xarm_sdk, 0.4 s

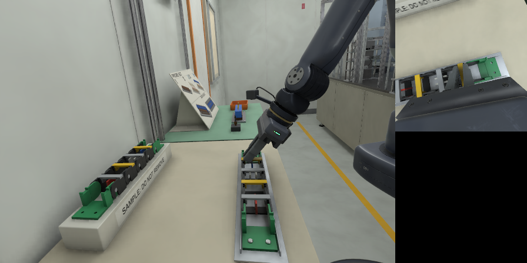R 468 -85 930, 54 -25 -81, -31 -95 9, 12. Base. Camera 641 442 1179, -8 -95 -30, -99 12 -11
arm.set_servo_cartesian([468.5, -84.6, 930.1, 173.9, -35.8, -14.3])
arm.set_gripper_position(92)
base.move(0.0, 0.0, 0.0)

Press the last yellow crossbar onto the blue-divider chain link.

arm.set_servo_cartesian([467.6, -85.4, 924.0, 180.0, -35.9, -18.0])
arm.set_gripper_position(0)
base.move(0.1, 0.1, 0.0)
